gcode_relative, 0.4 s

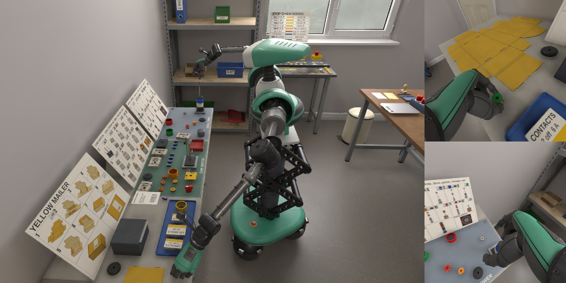R 480 -401 321, 30 24 -92, 62 -78 0, 43, tips 15 7 124, 15 86 125, 6 44 74, -10 40 66, -21 39 60. L 440 790 20, 36 -15 -92, -36 -93 1, 11, tips 15 -28 125, 15 -63 126, 6 -43 74, -10 -40 66, -21 -39 60. Base. Camera 264 1346 942, 6 -83 -55, -100 -6 -1

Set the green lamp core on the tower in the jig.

T1 G91 G1 X0.0 Y0.0 Z0.0 A0.0 B0.0 C0.0 S42.2
T2 G91 G1 X0.2 Y0.0 Z6.8 A0.0 B0.0 C0.0 S0.0
T2 M100 (thumb) 0.6 -4.9 -0.9
T2 M100 (index) 0.7 5.3 -1.4
T2 M100 (middle) -0.2 -0.1 -4.9
T2 M100 (ring) 0.1 0.1 -3.9
T2 M100 (little) -0.4 0.0 -2.6
